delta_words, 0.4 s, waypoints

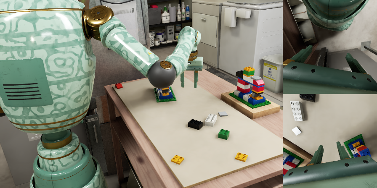R 176 451 1064, 0 100 2, -97 0 25, 44. L -420 659 1181, 0 100 0, -100 0 7, 110. Base. Camera 1321, -3 41 91, 100 8 0

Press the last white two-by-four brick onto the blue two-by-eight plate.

R right 57 down 55 near 141 cw 12 tipright 1 L right 0 B500500500
